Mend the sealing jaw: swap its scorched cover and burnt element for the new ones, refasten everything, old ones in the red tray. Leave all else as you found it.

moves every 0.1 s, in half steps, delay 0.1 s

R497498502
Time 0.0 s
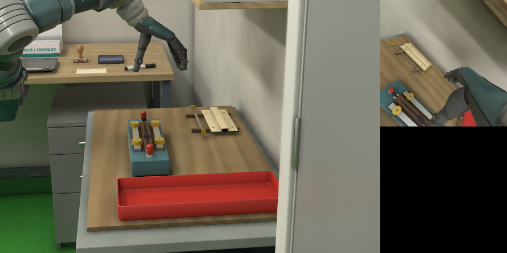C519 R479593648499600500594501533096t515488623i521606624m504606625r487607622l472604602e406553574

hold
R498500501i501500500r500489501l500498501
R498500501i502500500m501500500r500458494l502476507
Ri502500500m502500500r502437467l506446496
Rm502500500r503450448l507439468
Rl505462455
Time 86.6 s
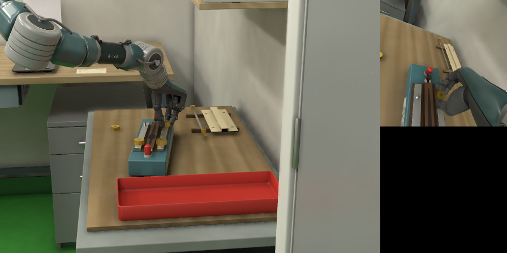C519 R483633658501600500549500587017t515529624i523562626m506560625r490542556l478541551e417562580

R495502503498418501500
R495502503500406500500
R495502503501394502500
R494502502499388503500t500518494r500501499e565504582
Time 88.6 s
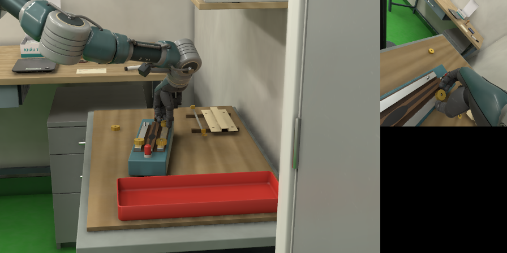C519 R483633658500600499470501595030t515525624i524571625m506570625r490540563l478540556e430563595

R497500502502598499500m500499500r500500502
R497500502502588499500t501504499m500499499r500500502l501499503
R497500502502578499500t500501500i500496500m501500500l501499502
R498500504502574499500m500501500e471512481
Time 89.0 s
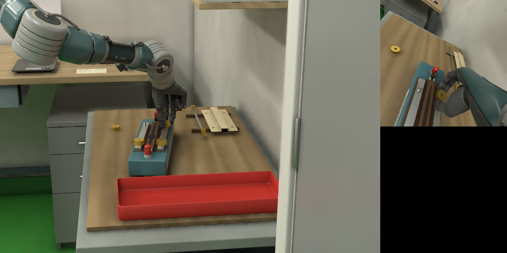C519 R483633658500600500538501593028t515527624i524571626m506568625r490540566l478539558e420560582

R496500505500574500500i499496500e462544494
R498500504500576500500t500499500e457566504
R499500503500580500500e455586522
R497500502500594500500t503499500i500501500m500499500e458598542
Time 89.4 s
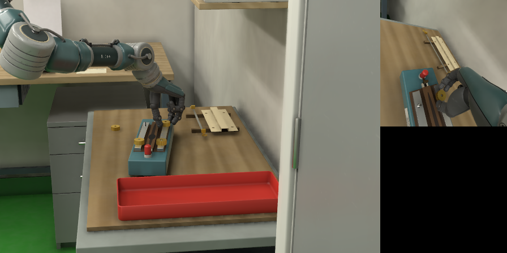C519 R483633659500600500580500560027t512526624i523567626m506569625r490541566l479539559e413567581

R496500501500608500500i500496500m500497500
R500500500499616498500t501500500i500495500m500496500
R502500499497616499500i500494500m500495500
R500500500498616501500i500494500m500495500
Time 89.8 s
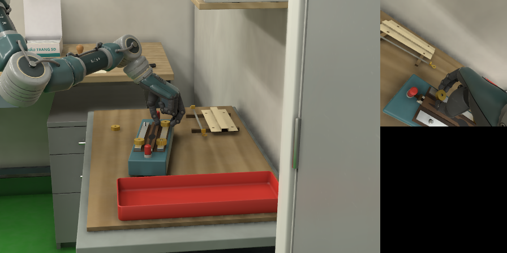C519 R483633658500600501599500488024t515525624i523563626m506566625r490541566l479539559e408586592

R497500502498616501500i500494500m500495500
R494500502498616501500i500500499m500495500e529538617
R491502501497604502500m500498500
R492500503497564502500t501507499i499494499m500498499r500500499
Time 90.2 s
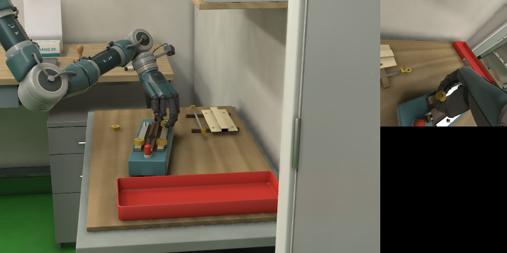C519 R483632658501600501558500418021t515525624i524561626m506561626r490541566l479539559e412597615

Rt501513497i499491498m500495497r500500497l500501498
Rt502517496i498488497m500491496l501500497
R495500503499500503500r500500497l501501497
R496500505499490503500t501517496r500500497l501501498
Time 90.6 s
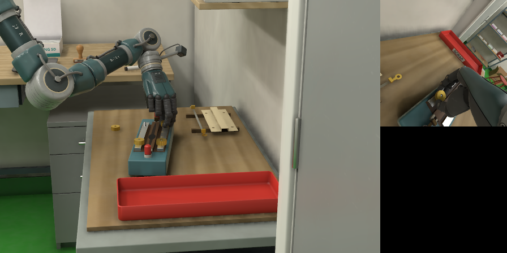C519 R483633658501600500541500409018t515528624i524559626m507561625r490540563l479539557e414599623

R498498504499448503500i498489496l500500498
R501498504498408501500r500500497l500500498e484476406
R498498504500388500500t501516495l500500498
R498498504500386500500
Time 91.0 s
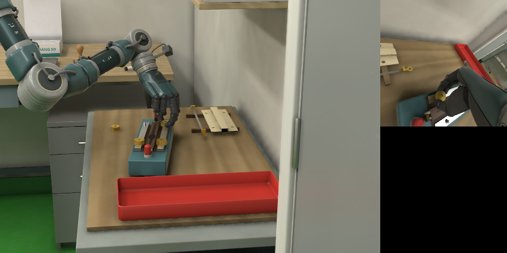C519 R483632658501600500576499435017t515528624i524559626m507561625r490540560l479540554e412597613

R498498504500384500500r500501497l500501498
R496498505498384501500e487430401
R496500505500384500500
R496500505501388502500e513416432
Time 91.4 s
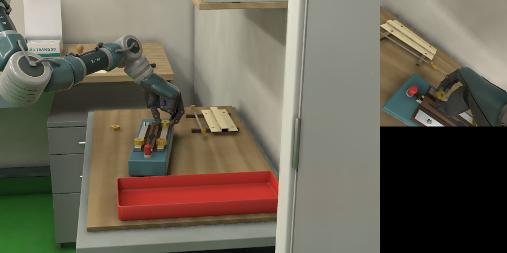C519 R483633659500600499599500514017t515528624i524559626m507561625r490541557l478541552e407586592

R495500503501398502500r500501499l500501499
R497500502500408500500e536424471
R497500502500416500500e546426486
R499500498501422502500
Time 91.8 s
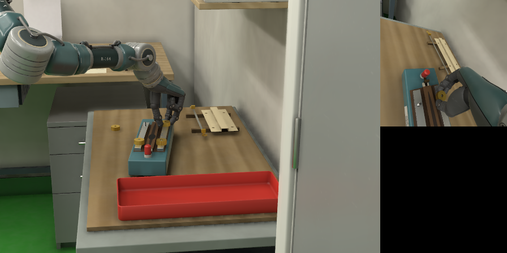C519 R483633659500600499565500576017t515528624i524558626m507561625r490542556l478542551e412570581

R499500498501424502500
R499500498500418500500
R500500500500408500500
R498500501500398500500
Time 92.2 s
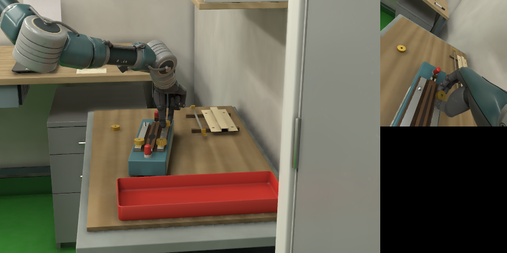C519 R482633659501600500513500599017t516528624i524559626m507561625r490542556l478542551e420564584

R498500501500390500500
R498500501498386501500e570494588
R500500500498386501500
R499500498497384499500e566478598
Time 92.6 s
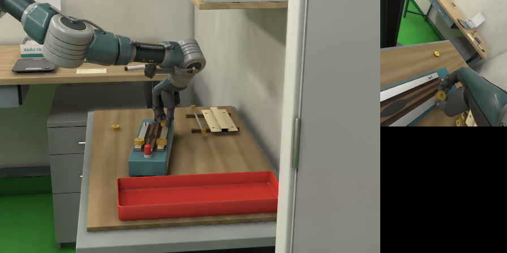C519 R482633658501600501439500579017t517528624i524559626m507560625r490542556l478542551e431566598

R499500498497384499500
R500500500497384499500t499511497i499492497m499496498r500501500
R500500500497384499500t500502500i500498500m500499500r500501500e533480572
R500498500496412498500t500499500i500501500m500501500r500499500
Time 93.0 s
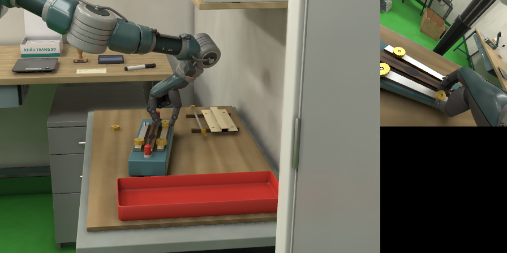C519 R482633658500600502400500508017t517528624i525559626m506561625r490543556l478542551e442562616

R499498503497496499500t500498500i499501500r500499500
R499500503498574501500t500498500i499501500m500501500
R498500501498608501500t500497500i499501500m500502500
R498498504500614500500t499497500i499507499m500505499r500499502l500499501e466516429
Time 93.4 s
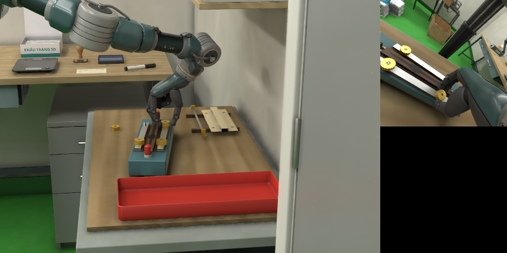C519 R483633658500600501402500517022t517526624i524561626m507564626r490542556l478542551e443561618

R497498507500614500500t499499500i499510499m500505499r500498503l501497503
R498498508502614499500t498501500i499511499m500504499r500499506l501498505
R498500504502614499500i500503500m500501500l500499503e440508408
R497498499502614499500i500499500r500500503l500500502
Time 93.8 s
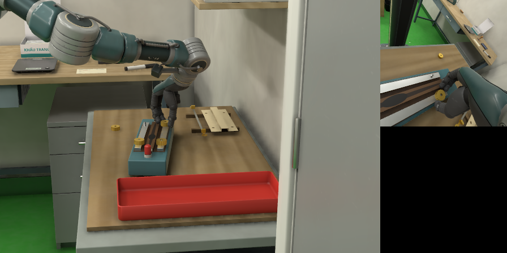C519 R483633659500600500446500584031t516525624i523571625m507570625r491540561l479539555e434565602

R497498499500610500500r500500502l500501503
R498500501500604500500i500498500r500500502
R499500503501592497500l500500503
R498500504501582497500r499500502
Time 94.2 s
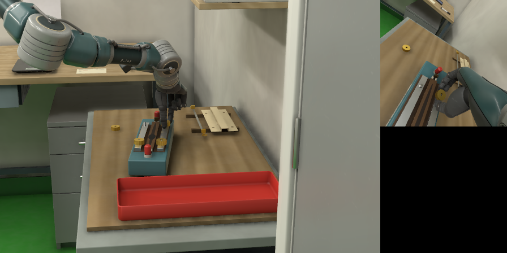C519 R483633658499600499521501598029t515525624i523569625m507569625r491540564l478540558e422563585

R496498505502576499500e470508479
R496498505502576499500e463536491
R497498502500578500500r500500501e456566505
R498498504500582500500e453588526
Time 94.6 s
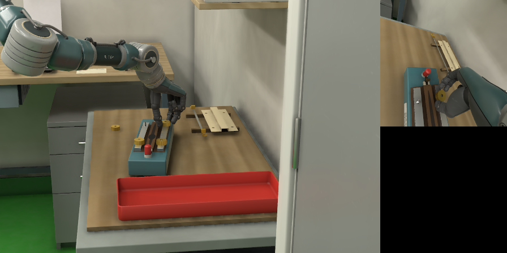C519 R483633659500600500570500572029t515525624i523568625m507569625r490540565l478539559e414565580

R498500501500596500500e455602548
R499500498500610500500t500503500i500498500m500497500
R501500497500616500500t500504500i500497500m500496500
R502498499497616499500t500504500i500497500m500496500
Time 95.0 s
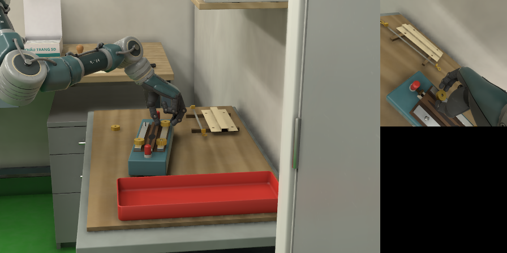C519 R483632659500600501600500508026t515526624i523567625m507567625r490540566l478539559e406584589

R498500501498616501500t500499500i500497500m500496500
R497500502498616501500i500497501m500496501
R497500502498616501500i500496501m500496501e530534619
R497500502497604502500i500495500m500495500
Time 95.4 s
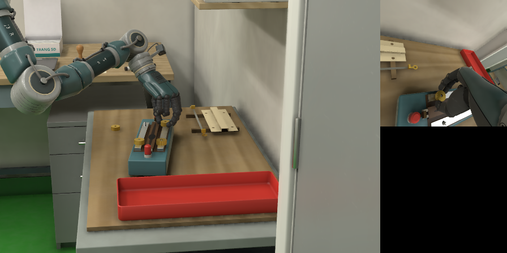C519 R483632658501600502573500432023t514525625i523564626m507562626r490540566l478539559e409598611

R495498503497564502500t501501500i500493499m500498499
Ri500494500
Rt501502500i500499500m499496499
Rt501509498i499497498m499493497r500500499l501500499
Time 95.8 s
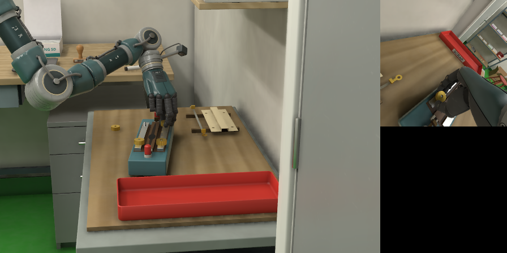C519 R484632658501600500541500409020t515525625i524558626m507562626r490540566l478539559e413600625

R496500505499490503500t501516496i499494497m499491497r500500497l501500497
R496500505499450503500t501518495i498491497m500490496
R498500504499408503500m500490496r500500497e478480404
R497500502500388500500t500516496i498491497m500489496r500500497l501501498
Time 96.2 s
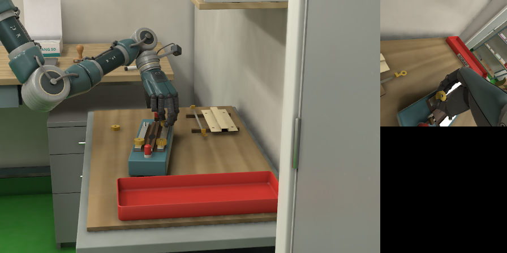C519 R484632658501600500562499421017t516528624i524558625m506561626r490540563l479539557e412600621

R497500502500384500500l501501498
R496500505498384501500t498517495r500500497l500500498e481444388
R495502503498386501500r500500497l500500498
R495502503501388502500
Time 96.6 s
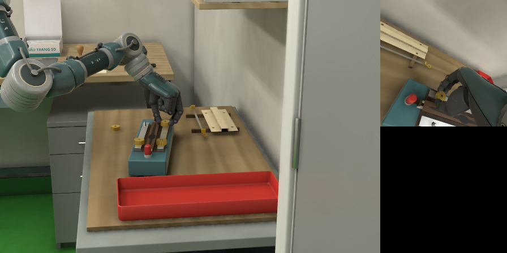C519 R483632659501600499600499493017t517528624i524558625m507560626r490540560l479540554e407591598

R495502503501390502500r500501498l500501498e512422430
R495502503501400502500e530410444
R496502501501410502500e543406460
R497502499501416502500t498517495i499492497m499490495r500501499l500501499e549414480
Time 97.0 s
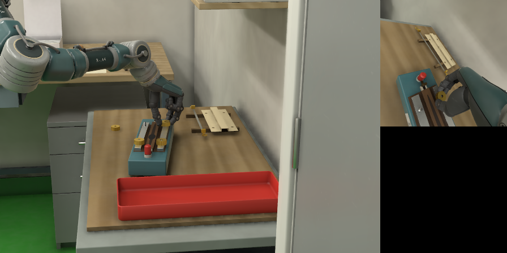C519 R483632659500600500577500563017t516528624i524558625m507560626r490541558l478541552e409575583

R498502497500420500500
R501502497500424500500
R501502497500420500500i498493497r500501499
R499502498500408500500
